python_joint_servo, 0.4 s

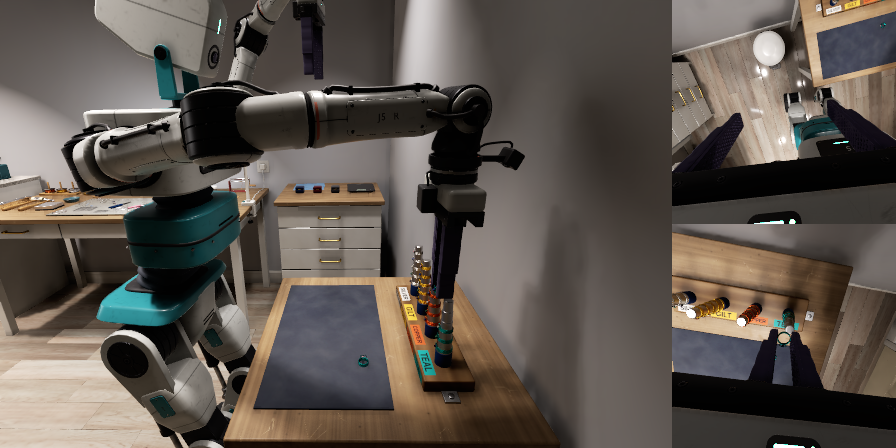R joints 103 28 -103 50 104 -92 14, 612 -276 159, -1 1 -100, 12 -99 -1, 19. L joints 168 20 -130 70 155 -115 38, 340 180 514, 0 0 -100, 0 -100 0, 128. Torso joints 361. Base. Camera 511 -769 420, -12 94 -31, 99 12 -2
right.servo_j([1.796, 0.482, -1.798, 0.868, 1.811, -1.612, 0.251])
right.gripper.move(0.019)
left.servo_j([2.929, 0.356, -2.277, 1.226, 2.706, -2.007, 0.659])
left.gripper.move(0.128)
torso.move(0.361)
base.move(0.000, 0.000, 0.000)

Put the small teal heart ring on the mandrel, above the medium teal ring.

right.servo_j([1.781, 0.443, -1.797, 0.774, 1.799, -1.614, 0.219])
right.gripper.move(0.000)
left.servo_j([2.928, 0.356, -2.277, 1.224, 2.707, -2.009, 0.659])
